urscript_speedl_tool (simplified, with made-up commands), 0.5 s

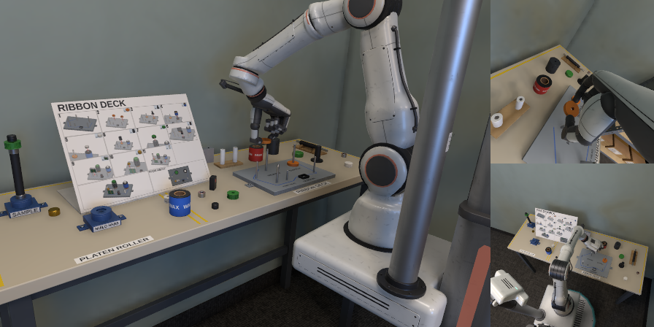R 89 343 1255, 2 100 4, 69 -4 72, 22, tips 24 37 154, 24 97 156, 9 64 89, -14 61 80, -31 59 72. Base. Camera 450, 2 32 95, 100 -5 0

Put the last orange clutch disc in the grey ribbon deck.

speedl(in_tool([-0.049, -0.031, 0.011, 0.00, -0.01, 0.04]), a=5)
rq_move(243)
set_thumb([0.000, 0.000, 0.000])
set_index([0.000, 0.000, 0.000])
set_middle([0.000, 0.000, 0.000])
set_ring([0.000, 0.000, 0.000])
set_little([0.000, 0.000, 0.000])
set_base([0.000, 0.000, 0.000])
